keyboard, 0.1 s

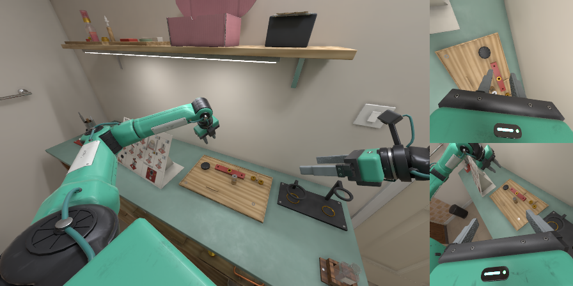R 269 273 279, -60 58 56, 78 25 57, 110. L -26 412 610, 12 92 37, 79 -32 53, 39. Base. Camera 658, 0 58 81, 100 0 0

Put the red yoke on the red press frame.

L> d14 f15 s5 k1 q3 l1
